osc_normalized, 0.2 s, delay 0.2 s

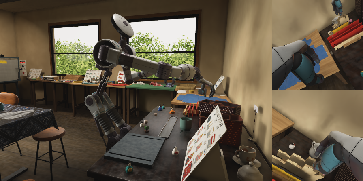R 884 233 206, 6 0 -100, 100 0 6, 19, tips 22 38 153, 30 77 154, 6 78 154. L 482 561 261, 0 -1 -100, -100 -1 0, 40, tips 21 -28 153, 30 -89 155, 6 -88 154. Base. Camera 746 -1530 496, -30 94 -15, 95 31 1

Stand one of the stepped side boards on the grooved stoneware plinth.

[0.000, 0.000, 0.000, 0.000, 0.000, 0.000, 0.67, 0.000, 0.000, 0.000, 0.000, 0.000, 0.000, 0.000, 0.000, 0.000, 0.000, 0.000, 0.000, 0.000, 0.000, 0.000, 0.33, 0.000, 0.000, 0.000, 0.000, 0.000, 0.000, 0.000, 0.000, 0.000, 0.009, 0.079, -0.020]
